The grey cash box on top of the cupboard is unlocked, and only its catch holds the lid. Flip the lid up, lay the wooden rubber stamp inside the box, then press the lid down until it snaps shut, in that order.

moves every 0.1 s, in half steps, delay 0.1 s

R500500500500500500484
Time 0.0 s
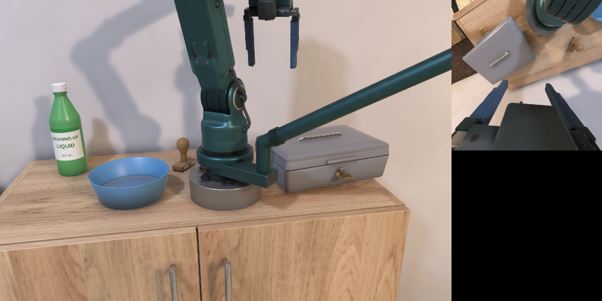C520 R523532464506597524406497535080

R509504499498490499500
R522510497496476499500
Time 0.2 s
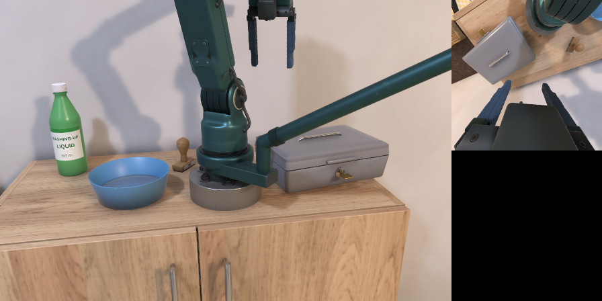C520 R523532464506597524406497534064

R538518494497458497500
R550526490497442497500
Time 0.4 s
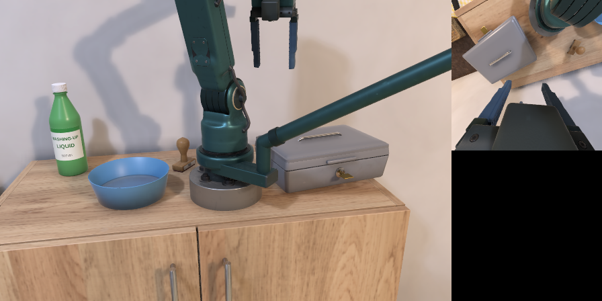C520 R524532464505597524404498528064

R562532486497430497500
R568536482499422497500
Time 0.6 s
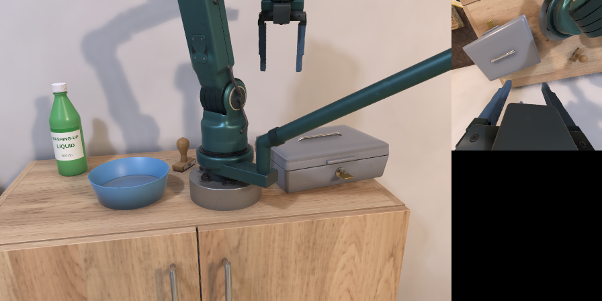C520 R528535463502597523401499513064

R572540477503418497500
R573542475506418496500
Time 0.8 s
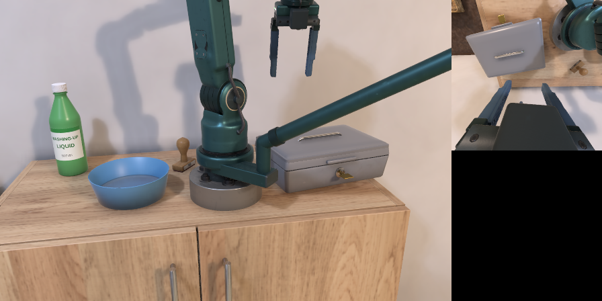C520 R534537462497597523400499492064

R572544470510418495500
R570544470512418496500
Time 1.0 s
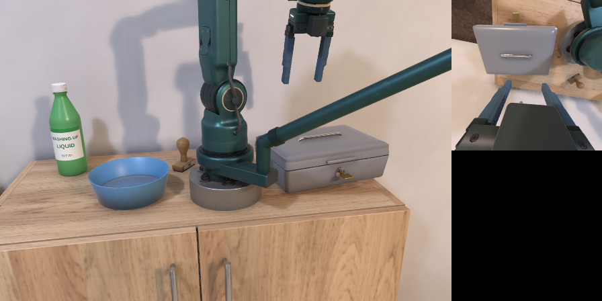C520 R539541460493597524404500470064

R567544466514416496500
R565546466516416497500
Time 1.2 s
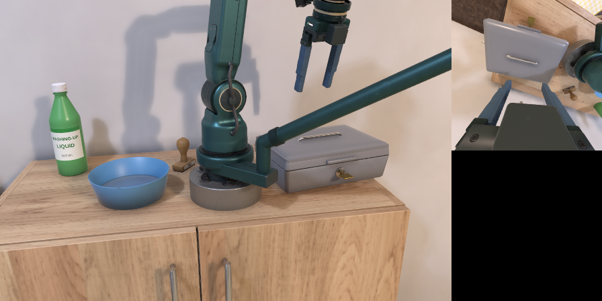C520 R545544457488596525413502450064

R562548462517418495500
R561554458517418493500
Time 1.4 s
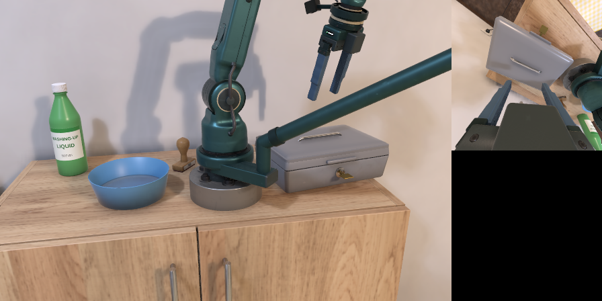C520 R550548455482595526427505432064

R561558454519420488500
R560560451519420483500
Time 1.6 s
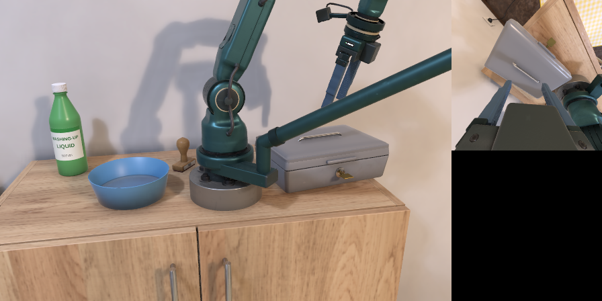C520 R555552451478594526443509418064

R555560452523422483500
R549556458527424484500
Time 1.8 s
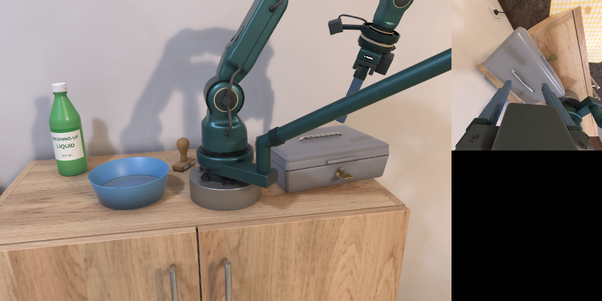C520 R560556448476593527462516409064

R540548465533426490500
R528540476540430495500
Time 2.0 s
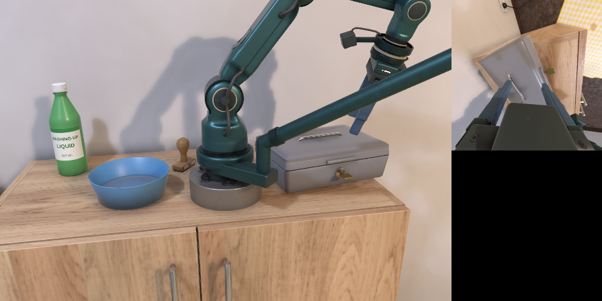C520 R563561444474592529482524405064

R517534483546436501500
R504528489547442504500
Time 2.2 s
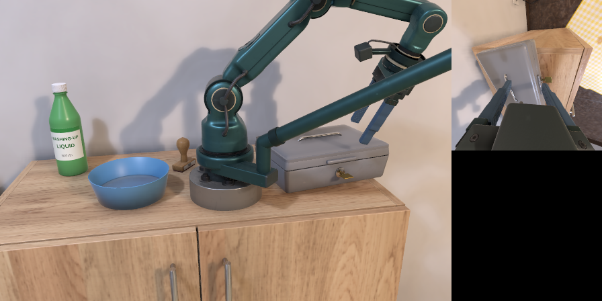C520 R566564442469589533500535406064

R496526494544452503500
R488526498537462503500
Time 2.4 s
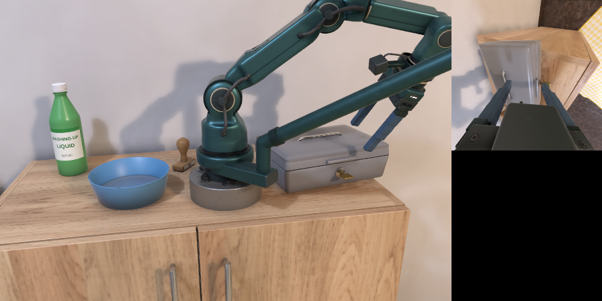C520 R566566442462584539514547413064

R489522500525474500500
R493516502515486501500
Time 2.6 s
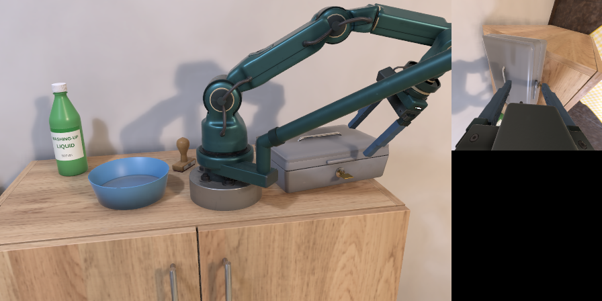C520 R565568441457579543522555420064

R496508501
hold
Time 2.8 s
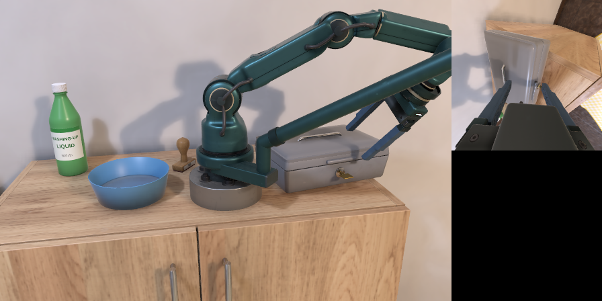C520 R564569442455578544525558423064

hold
hold
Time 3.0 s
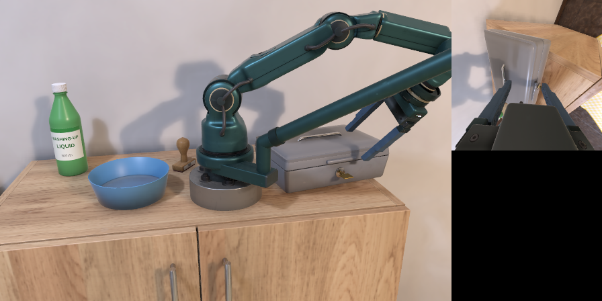C520 R564570442455577544525559423064

R487518502
R475532506
R469536515
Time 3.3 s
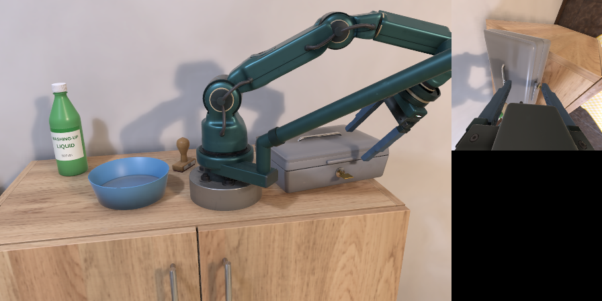C520 R564570442455577545525559423064

R474528520
R483516517
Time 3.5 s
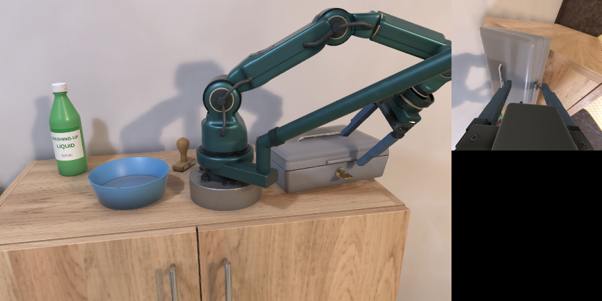C520 R561573442455577545525559423064

R492506512
R496492505498502499500
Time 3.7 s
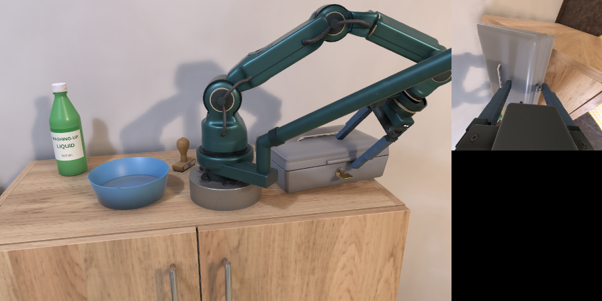C520 R560575444455577544525559423064

R497476501499502497500
R499458504495502496500
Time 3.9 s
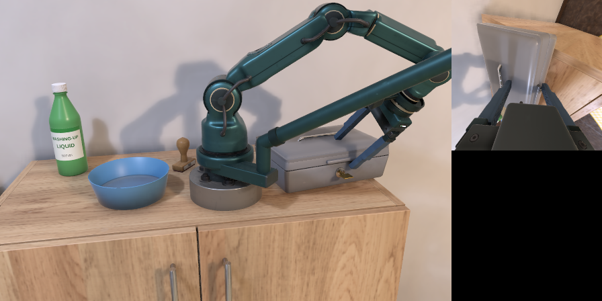C520 R559575445455578544525559423064

R498440506494504494500
R495426513492504493500
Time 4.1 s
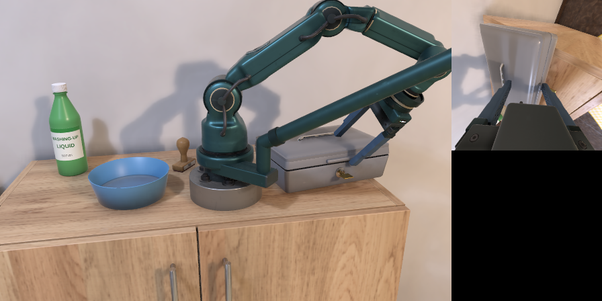C520 R559572445456578544525558422065

R493418521493504491500
R490416528493504491500
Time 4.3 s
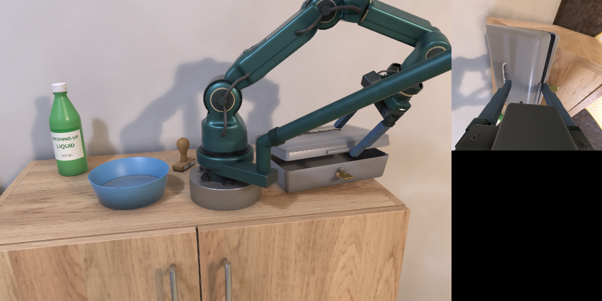C520 R559567445458580543525555421065

R488416534493504489500
R487420542493506489500
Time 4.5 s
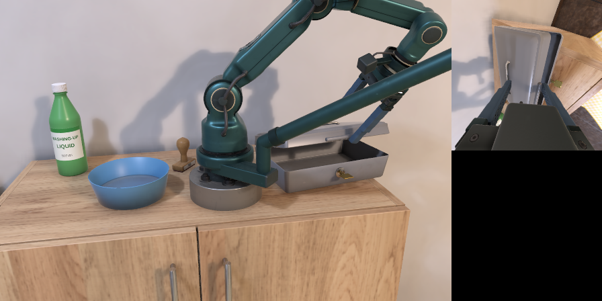C520 R559561447461583541526552419065

R485422550493506489500
R483428555493504491500
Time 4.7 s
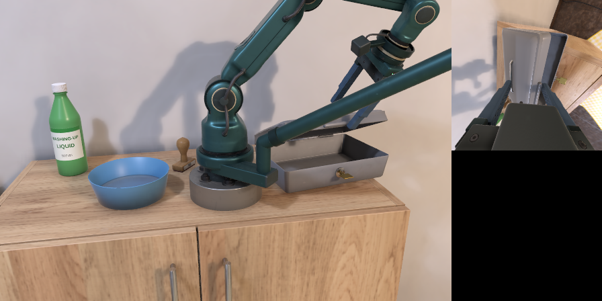C520 R558554450464585539527550417065

R481432559491504490500
R479438565493504489500
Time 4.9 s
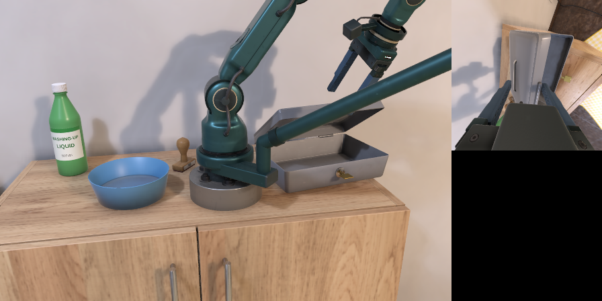C520 R556548454467587538527547416064

R479444567493504489500
R478452569493504489500
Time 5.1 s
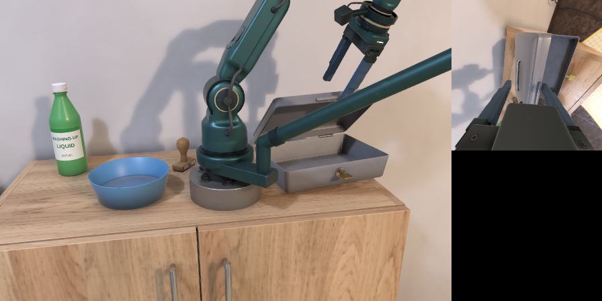C520 R555543459470589535528544414064

R479460567494504492500
R479468565494504492500
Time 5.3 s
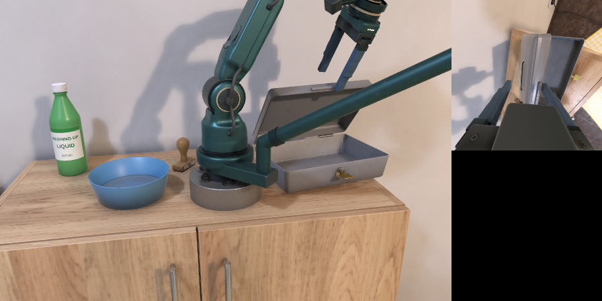C520 R553539464473590534528541413064

R480474563494502492500
R481480559494502492500
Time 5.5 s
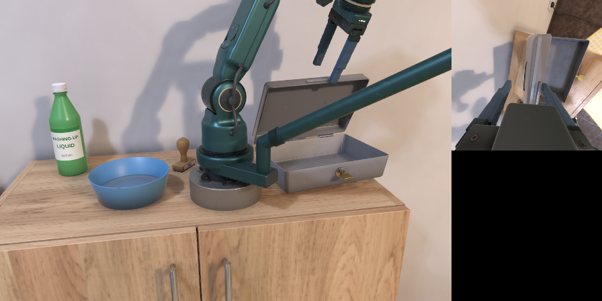C520 R551536469476591532528538412064

R483484555496502492500
R483488553496502494500
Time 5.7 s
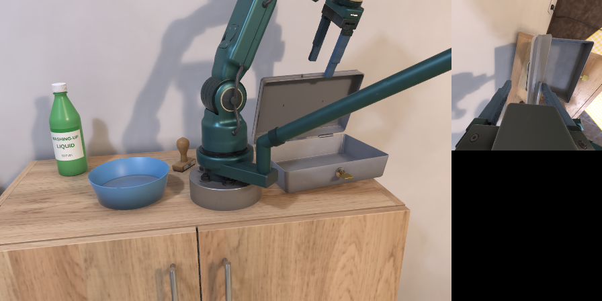C520 R550534474478593531529536411064

R483492553496502494500
R483494553496502494500
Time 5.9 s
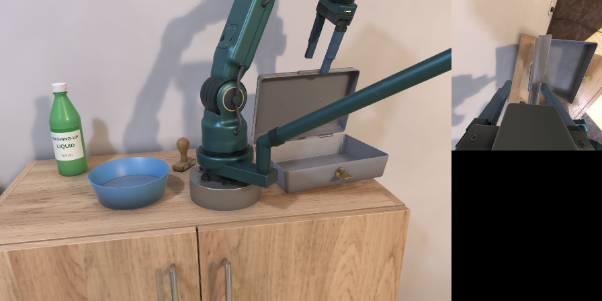C520 R549533478480593529529534411064

R485494550498500493500
R485480537500496494500
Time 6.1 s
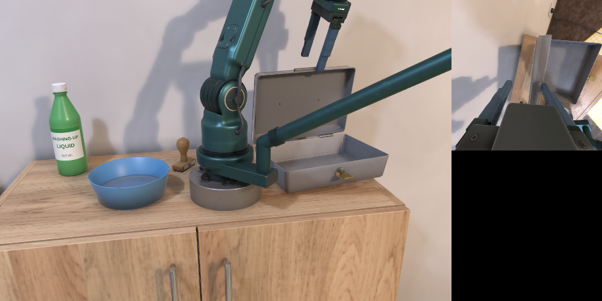C520 R547533482482594528529532410064

R486464523505490493500
R476458515512476491500
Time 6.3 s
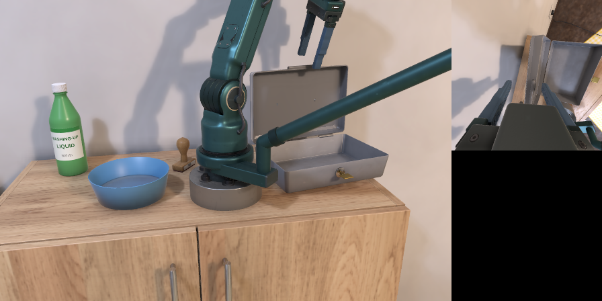C520 R546532486483595528530532410064

R464460513517462487500
R447470513525446483500
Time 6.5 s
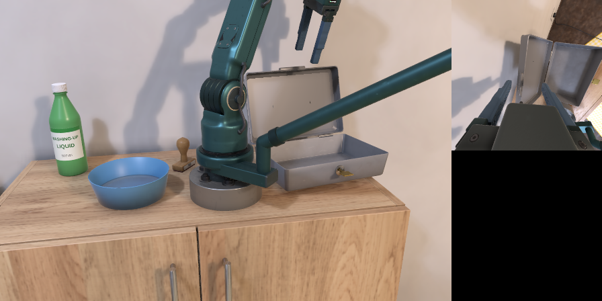C520 R545529487484595529534532412064

R433482515529436478500
R420492516533430478500
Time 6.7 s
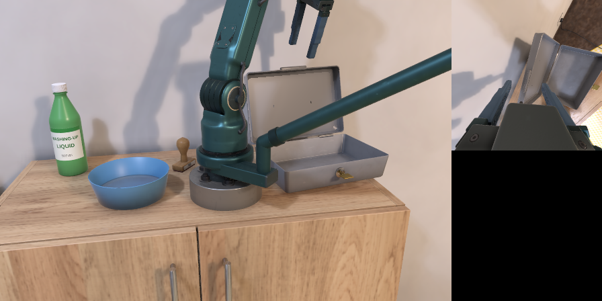C520 R541526488484593532547536419064

R412498516535428478500
R404502515535426478500
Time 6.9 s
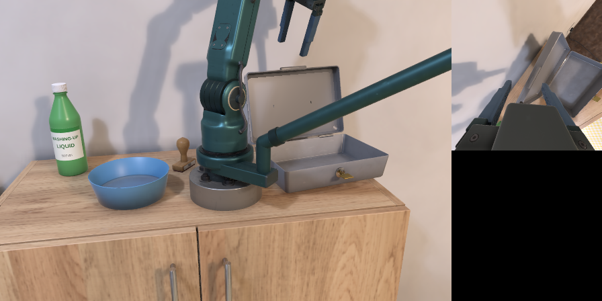C520 R535525489484591537563539432064

R396504512534426480500
R391506508532424482500
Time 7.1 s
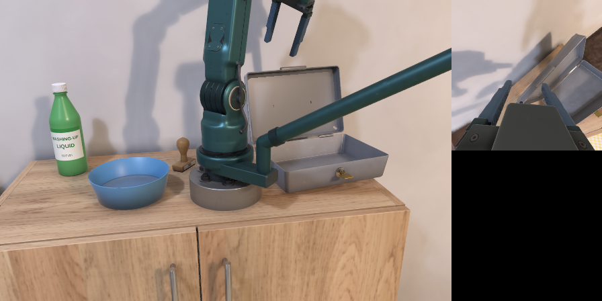C520 R528525490481589542577540450064

R389508503532422482500
R388514494528422482500
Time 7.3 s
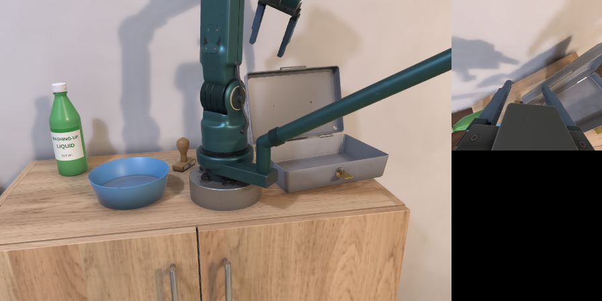C520 R520525491477586546587539470064

R390520489527420484500
R389530484526420486500
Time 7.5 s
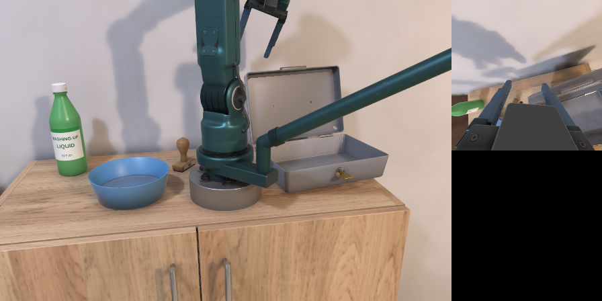C520 R511526491471583547593536493064

R387540477528420487500
R385552470531420490500
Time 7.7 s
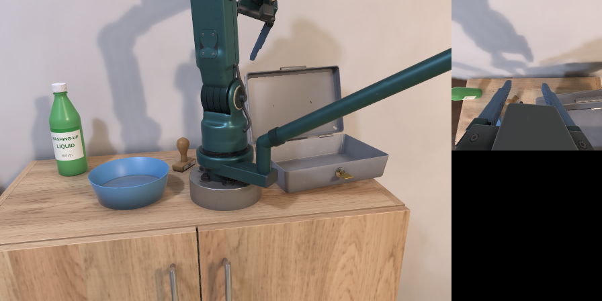C520 R502528490465581546594532515064

R385564459534422493500
R391578449534426495500
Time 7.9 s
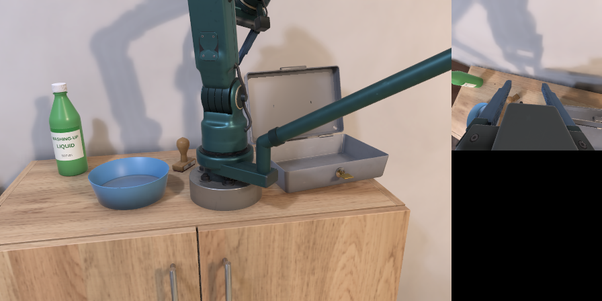C520 R493532488458579544589526537064

R399590439532430494500
R419600429519432494500
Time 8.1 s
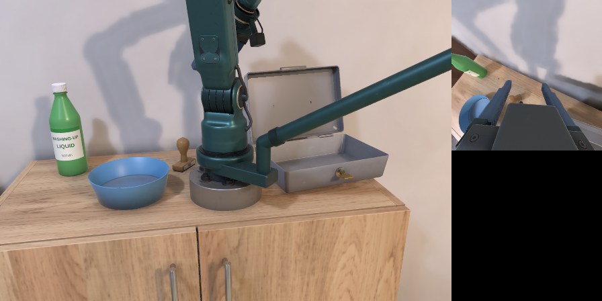C520 R485538485450576542579521557064

R441606422505436491500
R472598429484446490500
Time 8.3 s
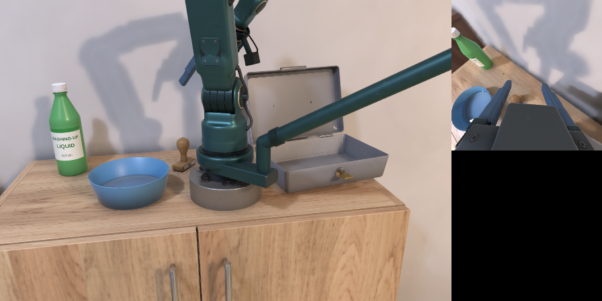C520 R477545480444573538568514572064

R495586441472456490500
R506574460469470491500
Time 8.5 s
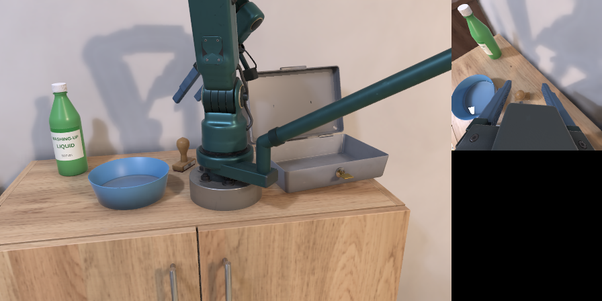C520 R474553474440575528556514582064

R506562477475480493500
R502544488485490495500
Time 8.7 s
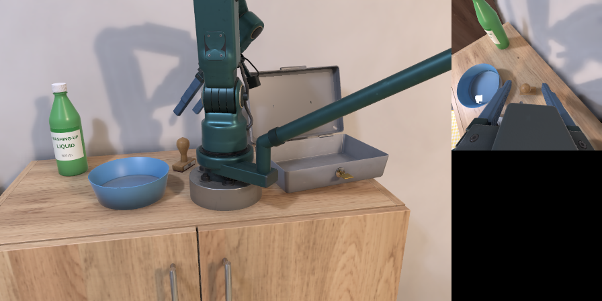C520 R474559470440579515548520586064

hold
hold
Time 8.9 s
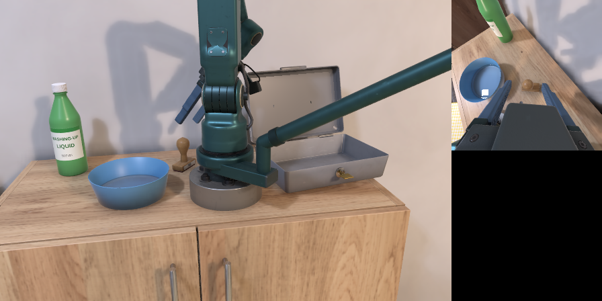C520 R474564469441580508545524586064

hold
hold
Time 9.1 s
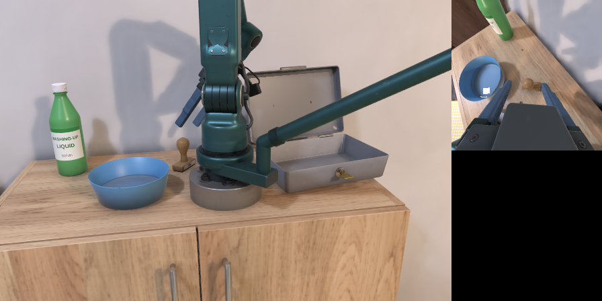C520 R474565469441581507544525586064

hold
R496520501500500500496
R487540500
